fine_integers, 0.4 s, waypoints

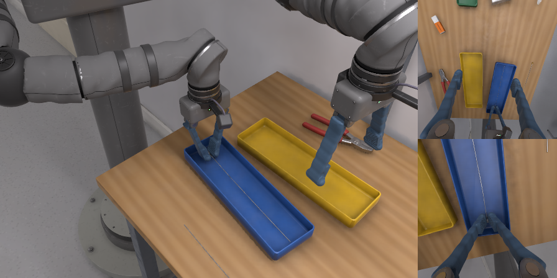R 440 136 20, 7 1 -100, 20 -98 0, 5. L 694 277 194, 0 0 -100, 19 -98 0, 120. Camera 1024 -98 691, -66 26 -71, 39 92 -2
44007,13579,1981,-31187,-3098,-1051,508,69432,27739,19408,-31254,-2982,74,12049

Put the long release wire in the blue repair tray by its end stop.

43997,13586,1994,-31186,-3096,-1064,1300,69435,27732,19411,-31255,-2981,73,12049
